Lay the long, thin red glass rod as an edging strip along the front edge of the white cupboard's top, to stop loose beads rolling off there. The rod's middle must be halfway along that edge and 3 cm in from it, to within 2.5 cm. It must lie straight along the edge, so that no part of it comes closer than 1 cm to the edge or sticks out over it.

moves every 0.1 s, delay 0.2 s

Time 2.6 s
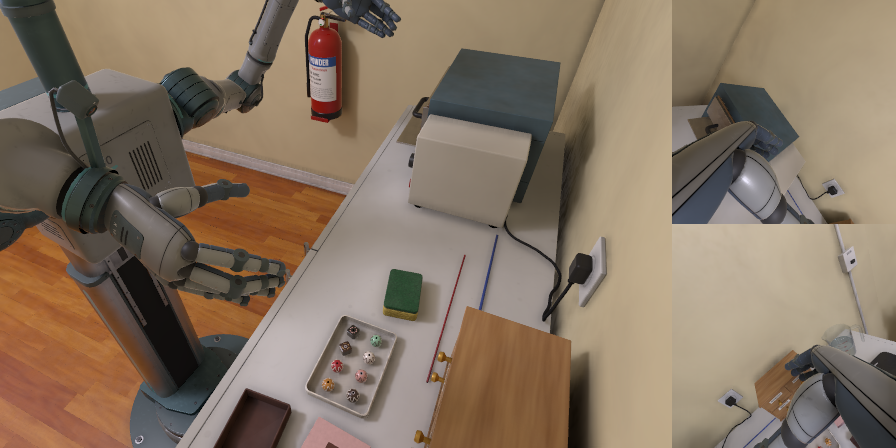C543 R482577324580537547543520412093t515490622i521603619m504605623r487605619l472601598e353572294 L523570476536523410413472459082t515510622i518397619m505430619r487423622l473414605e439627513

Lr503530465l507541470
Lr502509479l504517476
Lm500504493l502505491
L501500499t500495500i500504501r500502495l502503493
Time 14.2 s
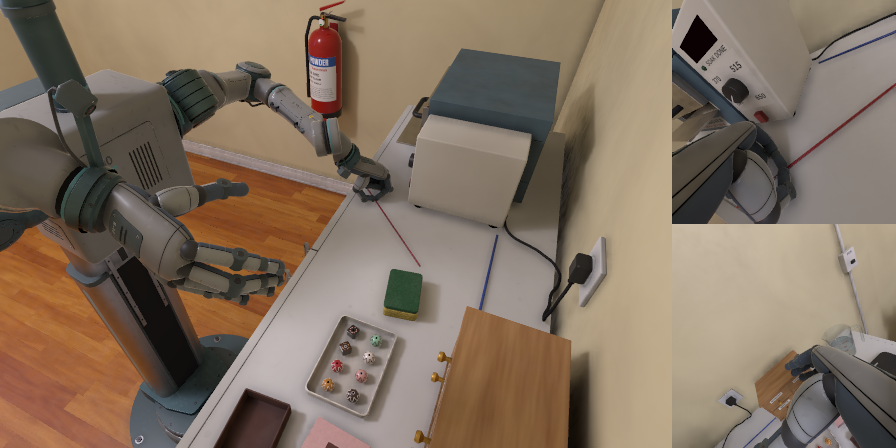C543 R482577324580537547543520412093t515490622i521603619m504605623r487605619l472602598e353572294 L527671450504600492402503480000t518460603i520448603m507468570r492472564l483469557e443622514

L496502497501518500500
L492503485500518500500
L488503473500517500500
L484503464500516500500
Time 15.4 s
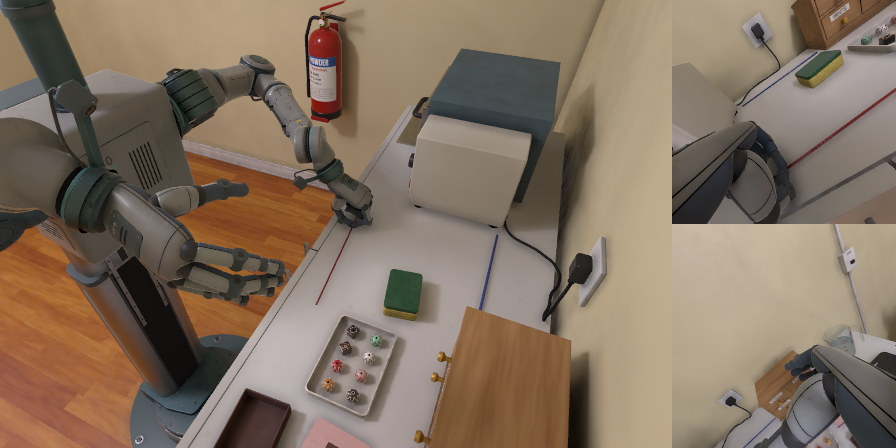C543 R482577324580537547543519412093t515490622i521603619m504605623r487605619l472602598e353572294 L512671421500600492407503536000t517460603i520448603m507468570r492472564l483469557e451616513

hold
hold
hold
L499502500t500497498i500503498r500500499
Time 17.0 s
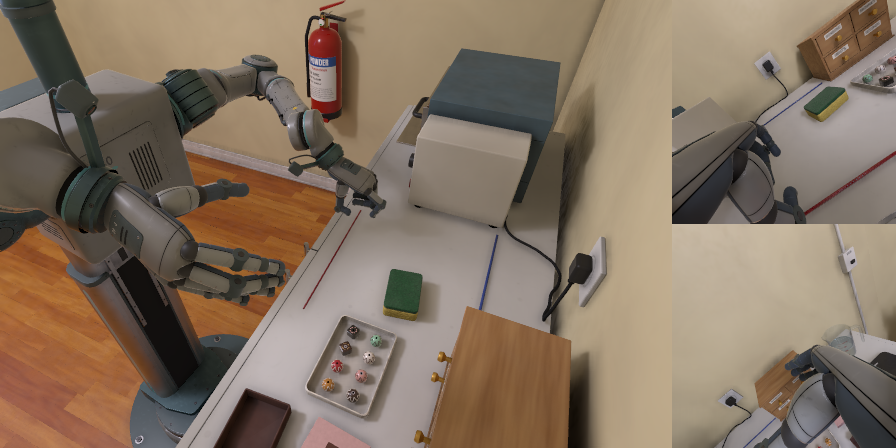C543 R482577324580537547543519412093t515490622i521603619m504605623r487605619l472602598e353572294 L520652415517597483410523538024t516482606i517423605m507464585r491469577l482469568e453616512

L524476488494500488500
L519483491496500491500
L513489494497500493500r500500499
L507494497
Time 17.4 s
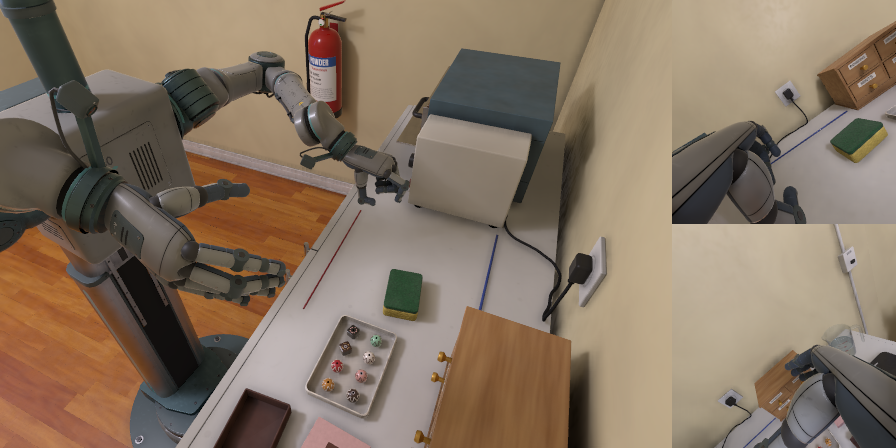C543 R482577324580537547543520412093t515490622i521603619m504605623r487605619l472602598e353572294 L531641410534591476416541535024t516482606i517423605m507464586r491469579l482468570e459612510

L502498499
hold
hold
hold
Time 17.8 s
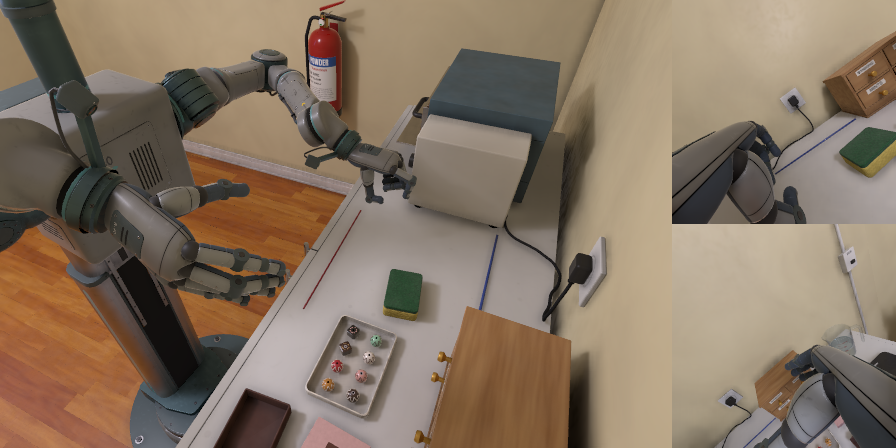C543 R482577324580537547543519412093t515490622i521603619m504605623r487605619l472602598e353572294 L533639409537589475417544535024t516482606i517423605m507464586r491469578l482468570e460611510

hold
hold
hold
hold
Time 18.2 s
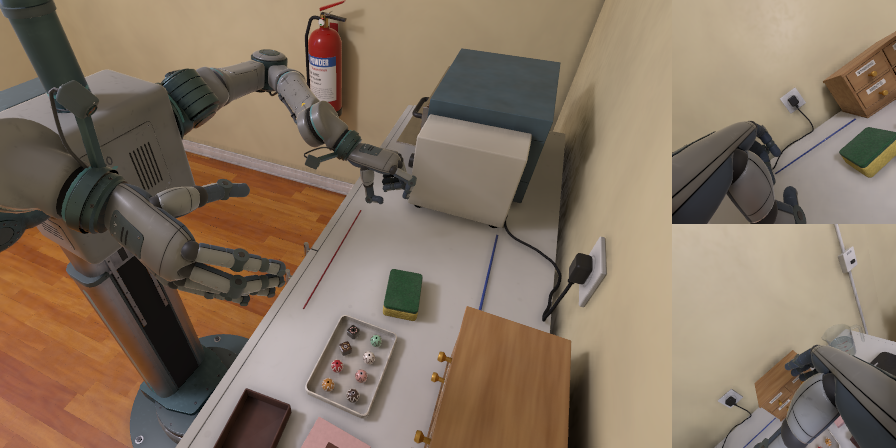C543 R482577324580537547543519412093t515490622i521603619m504605623r487605619l472602598e353572294 L533639409537589475417544534024t516482606i517423605m507464586r491469578l482468570e460611510

hold
hold
hold
hold
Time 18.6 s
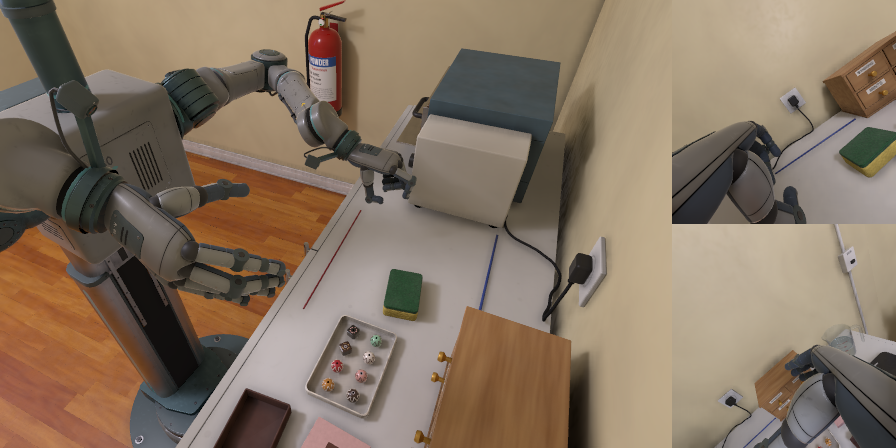C543 R482577324580537547543520412093t515490622i521603619m504605623r487605619l472602598e353572294 L533639409537589475417544534024t516482606i517423605m507464586r491469578l482468570e460612510

hold
hold
hold
hold
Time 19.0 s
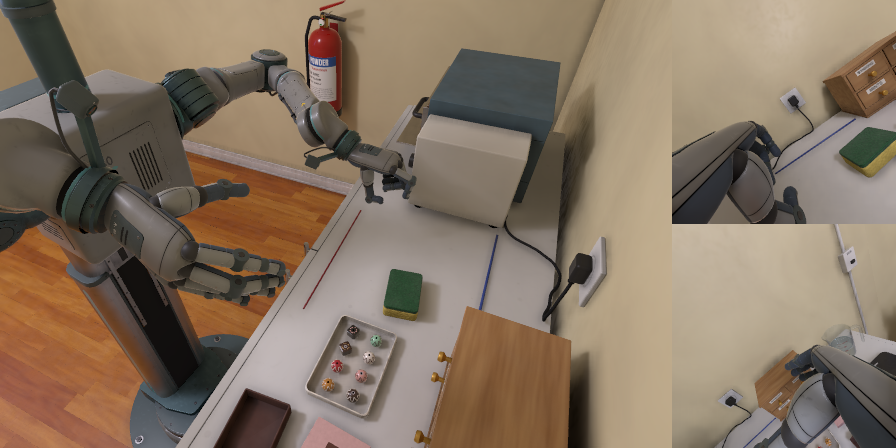C543 R482577324580537547543520412093t515490622i521603619m504605623r487605619l472602598e353572294 L533639409537589475417544534024t516482606i517423605m507464586r491469578l482468570e460612510

done
